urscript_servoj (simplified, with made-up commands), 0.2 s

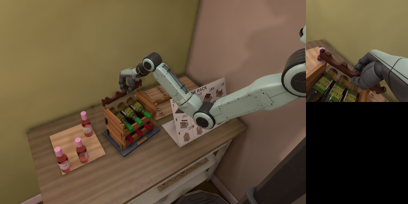R joints -40 28 95 0 -85 13, 577 445 284, -5 13 -99, 87 48 2, 6, tips 20 43 148, 30 69 150, 7 68 149, -14 52 68. Torso joints 833. Base. Camera -248 585 1012, 67 -24 -70, -29 -96 6
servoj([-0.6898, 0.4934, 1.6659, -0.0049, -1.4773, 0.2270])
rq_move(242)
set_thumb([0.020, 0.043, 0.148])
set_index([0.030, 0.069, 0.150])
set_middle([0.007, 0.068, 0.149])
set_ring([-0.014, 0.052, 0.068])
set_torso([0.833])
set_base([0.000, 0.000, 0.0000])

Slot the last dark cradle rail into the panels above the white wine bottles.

servoj([-0.6908, 0.4729, 1.6529, 0.0019, -1.4393, 0.2253])
rq_move(255)
set_thumb([0.022, 0.066, 0.139])
set_index([0.029, 0.057, 0.146])
set_middle([0.007, 0.057, 0.145])
set_base([0.000, 0.000, -0.0006])
